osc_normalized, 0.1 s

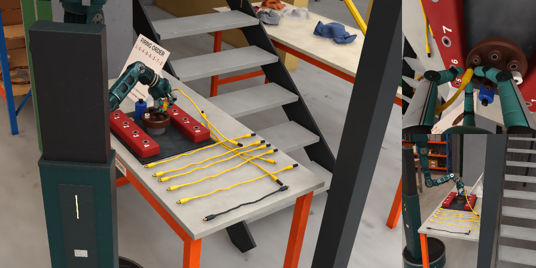R 432 -242 980, 37 -17 -91, -4 98 -20, 26, tips 0 -21 152, 18 11 152, -18 11 153. Base. Camera -1489 -390 1952, 87 -1 -50, 2 -100 6

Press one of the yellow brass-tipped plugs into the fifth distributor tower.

[-0.023, 0.013, 0.036, 0.000, 0.000, 0.000, 0.61, 0.000, 0.007, 0.003, 0.000, 0.000, 0.000, 0.000, 0.000, 0.000, 0.000, 0.000, 0.000]
